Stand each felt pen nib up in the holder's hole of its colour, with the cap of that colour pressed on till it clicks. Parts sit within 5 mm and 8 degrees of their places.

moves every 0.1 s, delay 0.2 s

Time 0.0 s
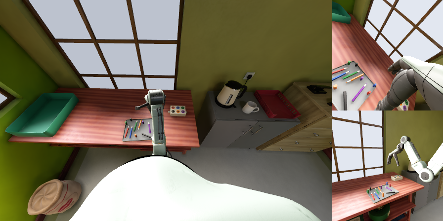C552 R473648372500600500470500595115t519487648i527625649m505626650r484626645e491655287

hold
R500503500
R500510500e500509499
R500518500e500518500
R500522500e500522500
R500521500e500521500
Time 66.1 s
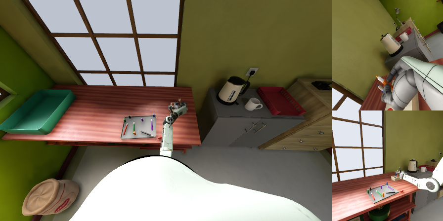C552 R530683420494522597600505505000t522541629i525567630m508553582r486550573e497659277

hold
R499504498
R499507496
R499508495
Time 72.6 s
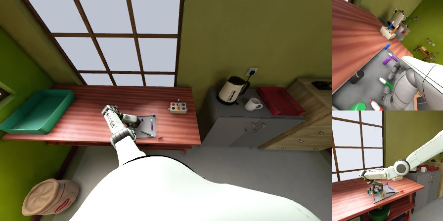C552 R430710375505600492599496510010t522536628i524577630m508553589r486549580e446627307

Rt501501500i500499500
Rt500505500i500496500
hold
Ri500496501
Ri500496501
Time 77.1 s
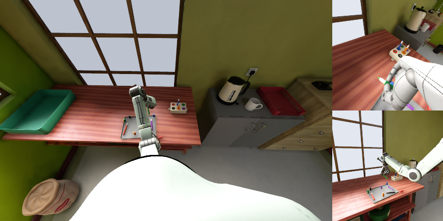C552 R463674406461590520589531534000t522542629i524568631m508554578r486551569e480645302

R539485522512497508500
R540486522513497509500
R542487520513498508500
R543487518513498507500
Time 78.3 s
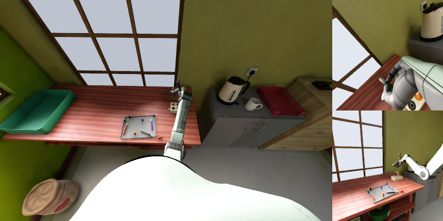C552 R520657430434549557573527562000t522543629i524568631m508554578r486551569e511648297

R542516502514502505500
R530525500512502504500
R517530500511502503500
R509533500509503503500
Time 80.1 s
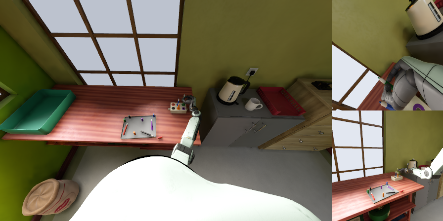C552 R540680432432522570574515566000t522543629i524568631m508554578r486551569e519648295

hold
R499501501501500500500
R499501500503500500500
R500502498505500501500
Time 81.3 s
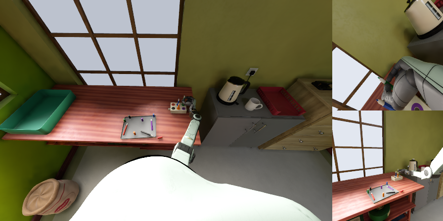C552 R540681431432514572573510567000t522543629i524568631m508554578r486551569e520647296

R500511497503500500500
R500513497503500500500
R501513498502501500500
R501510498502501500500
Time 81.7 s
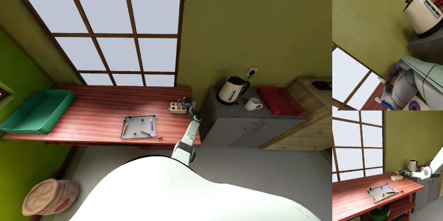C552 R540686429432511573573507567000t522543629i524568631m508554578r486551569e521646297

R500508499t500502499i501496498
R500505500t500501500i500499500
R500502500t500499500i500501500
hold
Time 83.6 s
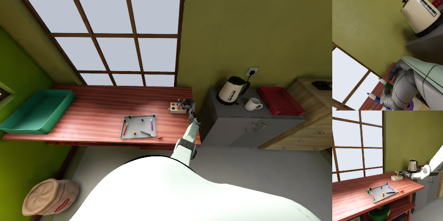C552 R540689429433510573574507567010t522535629i523577630m508553589r486548580e523643300

R511489482496498498500
R506490484494497497500
R503491486493497497500
R503492486493497497500
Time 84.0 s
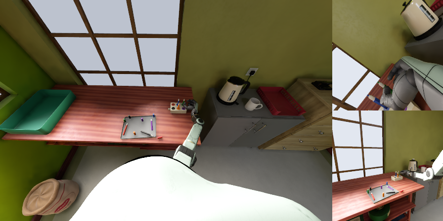C552 R544685422431517570572509569010t522535629i523577630m508553589r486548580e521650290

R498494483491496496500
R491494481489496496500
R485494479488497495500
R479496479487497494500
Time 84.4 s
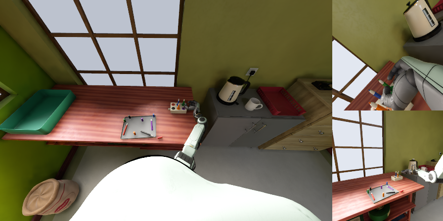C552 R542682413429532562569516571010t522535629i523577630m508553589r486548580e518654283

R473498480485496493500
R470500482483497493500
R469501484483498493500
R467503485484499492500
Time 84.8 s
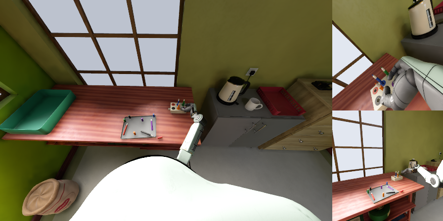C552 R533682405431551552569524568010t522535629i523577630m508553589r486548580e512658276

R466503487484499492500
R465504488484500491500
R465504489484501491500
R464505490484501491500
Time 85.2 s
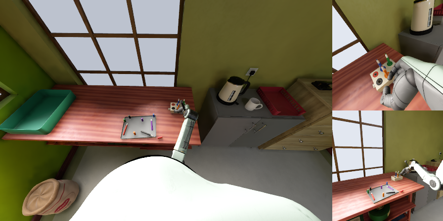C552 R519684398439570538573531561010t522535629i523577630m508553589r486548580e505659276

R464506491485502490500
R463507491486503489500
R463507491486503489500
R463508491486504489500
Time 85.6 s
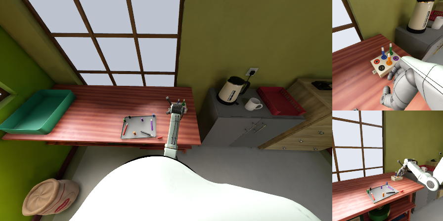C552 R504687392453585524581531550010t522535629i523577630m508553589r486548580e499658279

R463509492487505488500
R463509492488505488500
R464509492489506488500
R464510492489507487500
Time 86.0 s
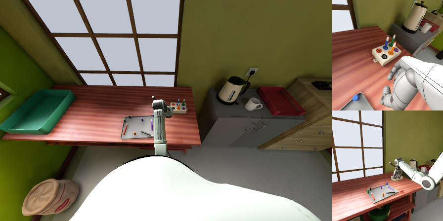C552 R490691388470595510590524537010t522535629i523577630m508553589r486548580e490656285

R464511493490507487500
R465513493492508487500
R467514493493508487500
R474513495494507489500
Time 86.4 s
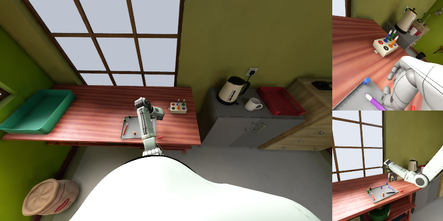C552 R473697384493600497597507521010t522535629i523577630m508553589r486548580e478651293

R481511497496505491500
R489509498498503494500
R496506499499502497500
R499503499
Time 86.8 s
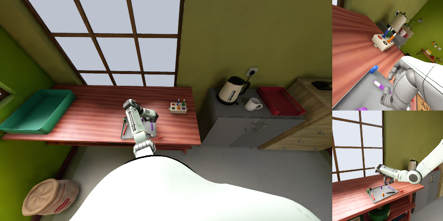C552 R467702382505600492599496514010t522535629i523577630m508553589r486548580e470645299

R499501500
hold
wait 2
R501501500
R501507500500501500500
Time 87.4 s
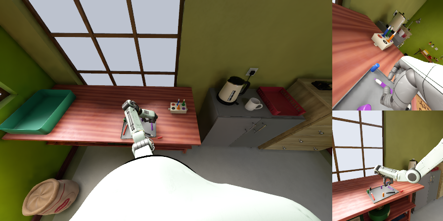C552 R466702382506600492599496514010t522535629i523577630m508553589r486548580e469644300

R500514500
R500515500
R500513499
R500509499
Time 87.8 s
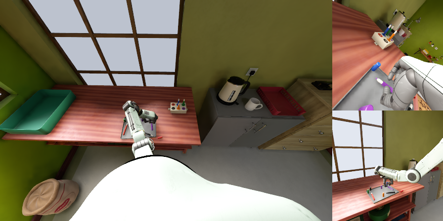C552 R466707382506599492599495513010t522535629i523577630m508553589r486548580e469644301

R500505500
R500503500
R500503500500500500500
Ri500500501
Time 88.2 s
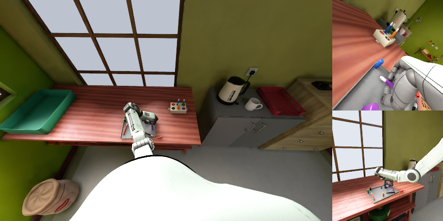C552 R466709382506600492599495513010t522535629i523577630m508553589r486548580e468643301

Rt500502500i500499501
Rt500505500i500496501
Ri500495500
Ri501495500
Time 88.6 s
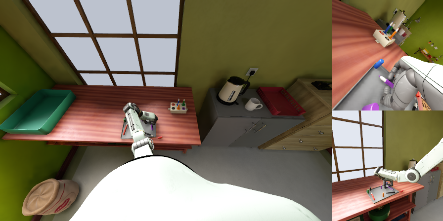C552 R466709382506599492599495512009t522536629i523577631m508553589r486548580e468643301

Ri501494500
Ri500495500
Rt500501500i500495500
Rt500499500i500499500
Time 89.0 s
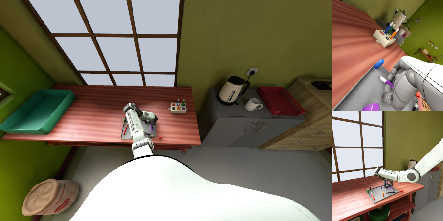C552 R466710382506600492599495512002t522540629i524571630m508553589r486548580e468643301

Rt500501499i500499499m500500498r500500498
Rt501502498i501498498m500500496r500500496
Rt501504499i501497499
Rm500500496r500500496
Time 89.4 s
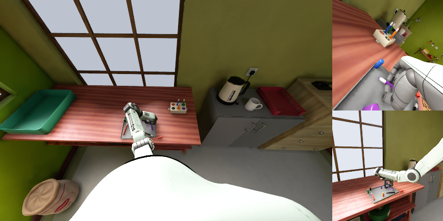C552 R466710382506600492599495512001t522540628i525569630m508553588r486548578e468643301

Ri500497500m500500496r500500497
Rr500500497
Rm500500496r500501497
hold
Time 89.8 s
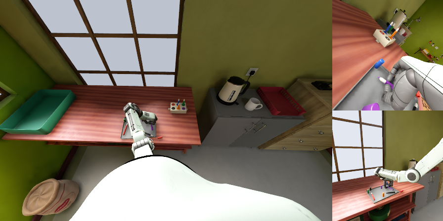C552 R466710382506600492599495513001t522541628i525569630m508553582r487548573e468643301

R500499499m500500496r500501498
R500496499
R500493500t500504499i500496499m500501498r500501498
R500491500
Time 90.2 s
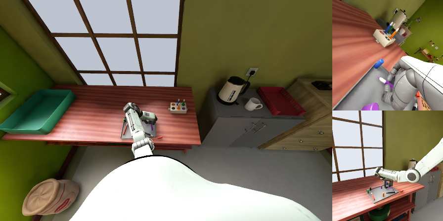C552 R466708382506600492599495513000t522542628i525568631m508553578r486550570e469644300

R500491500i501496498r500501499
R500491500t501504499
R500493500
R500496500
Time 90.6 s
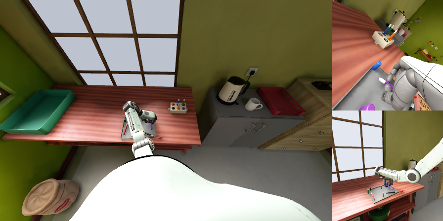C552 R466705382506600492599495513000t522542629i525568631m508554577r486551569e469644300

hold
hold
hold
R500494500
R501488500501500501500
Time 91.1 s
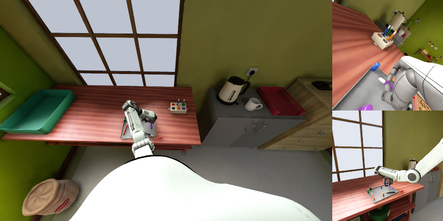C552 R466704382506600492599495513000t523542629i525568631m508554577r486551569e469644300

R504483500505498503500
R509479501508496505500
R518478502510496507500
R526480504512495508500
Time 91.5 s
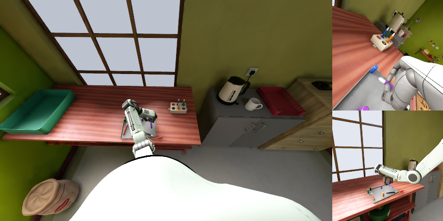C552 R467698382503600497599498515000t523542629i525568631m508554577r486551569e472648295

R531482505513494509500
R534484506514494509500
R535486508514495509500
R535488508514495509500
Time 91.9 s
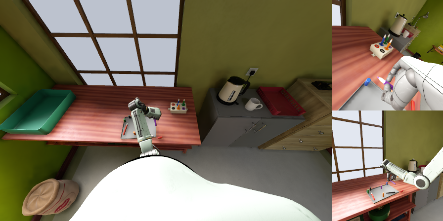C552 R480688386487598518597508525000t523542629i525568631m508554577r486551569e482655285

R535489508514494509500
R536490508514494509500
R537491509515495509500
R536492510515495509500
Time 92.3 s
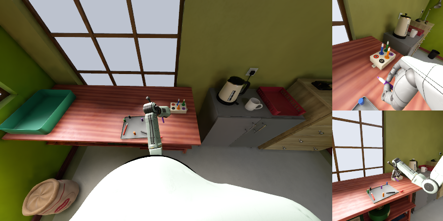C552 R493683389473590533593515534000t523542629i525568631m508554577r486551569e492660275

R536493511514494509500
R536495511514494509500
R536496512515495509500
R536497513515495509500
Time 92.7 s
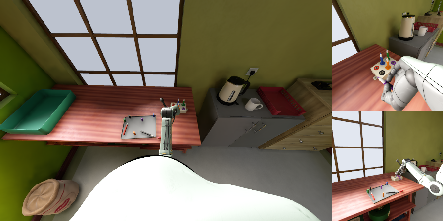C552 R509679395458577548587519546000t523542629i525568631m508554577r486551569e498661269

R536497514514495509500
R535498515514495510500
R534499516514495509500
R532500517513495509500
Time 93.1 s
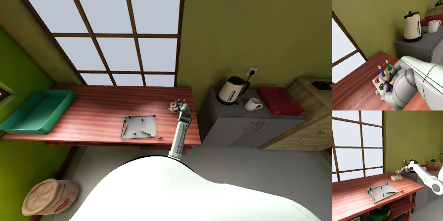C552 R524676401443558559579519558000t523542629i525568631m508554577r486551569e505661269

R528502518512495508500
R524504521512496508500
R520506522511496508500
R510509521509496507500
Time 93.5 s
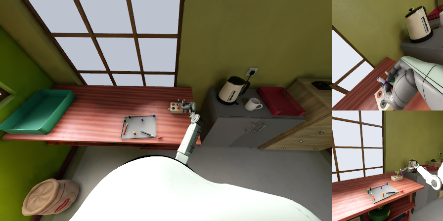C552 R538676410431535563571516569000t523542629i525568631m508554577r486551569e513657277

R501510519508497505500
R495508513506498503500
R494505507503499502500
R496502503
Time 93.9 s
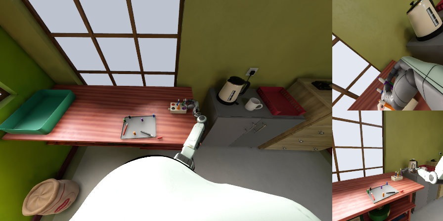C552 R540678417425521563566512574000t523542629i525568631m508554577r486551569e519653285

R498501502
hold
hold
hold
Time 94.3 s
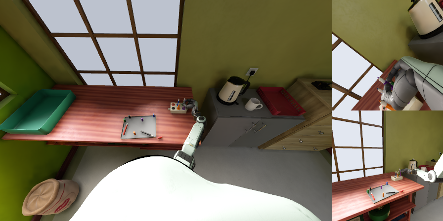C552 R539679419425520563566512574000t523542629i525568631m508554577r486551569e519652286

R499502499501499501500
R499504499
R500504500500500501500
R500503501t499503498i500495497
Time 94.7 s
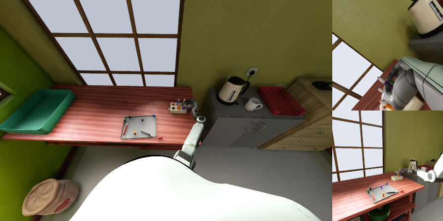C552 R539680418424519563565512575000t523542629i525568631m508554577r486551569e520652287

R499503502
hold
R500501500502500500500
R500502499504500501500
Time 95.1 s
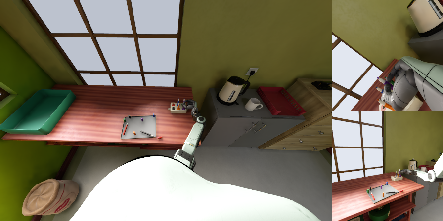C552 R539681419424518563565513575000t522542628i524568631m508554577r486551569e520651287

R501503498504500501500
R501503497503500500500
R501502498502500500500
hold
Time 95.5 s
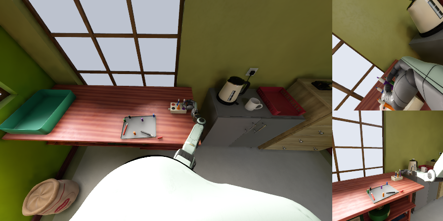C552 R539681418424514564565509575000t522542628i525568631m508554577r486551569e521651287

hold
hold
R499500500499500501500
R499499501499500502500
R499499502
